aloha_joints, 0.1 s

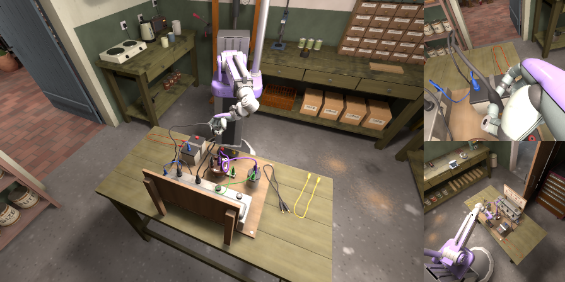R joints -12 93 24 -49 -96 157, 597 -56 1080, 59 -37 -72, -64 -75 -14, 0, tips 18 35 104, 19 60 104, 7 33 70, -8 28 64, -17 31 56. Torso joints 706. Base. Camera 1298 37 1762, -69 -10 -72, -12 99 -2
[-0.217, 1.618, 0.024, -0.853, -1.677, 2.737, 0.00, 0.018, 0.035, 0.104, 0.019, 0.060, 0.104, 0.007, 0.033, 0.070, -0.008, 0.028, 0.064, -0.017, 0.031, 0.056, 0.706, 0.000, 0.000, 0.000]

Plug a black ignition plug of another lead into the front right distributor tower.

[-0.293, 1.536, 0.017, -0.925, -1.597, 2.735, 0.00, 0.019, 0.045, 0.098, 0.021, 0.048, 0.097, 0.007, 0.033, 0.070, -0.008, 0.029, 0.063, -0.017, 0.031, 0.057, 0.706, 0.000, 0.000, 0.000]
